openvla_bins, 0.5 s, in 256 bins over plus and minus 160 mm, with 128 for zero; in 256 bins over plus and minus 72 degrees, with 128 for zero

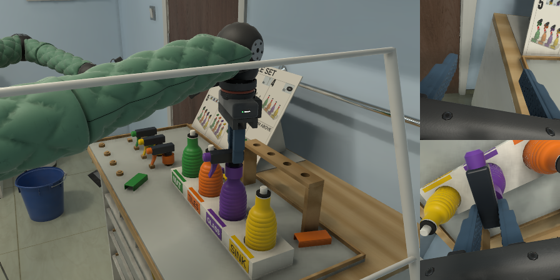R 51 28 756, 0 92 38, -22 -37 90, 21. L -243 -172 1434, 89 30 35, 23 37 -90, 78. Base. Camera 498, 0 -93 -38

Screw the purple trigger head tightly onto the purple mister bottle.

128 135 131 128 117 123 0 127 128 128 128 128 128 181 128 128 128
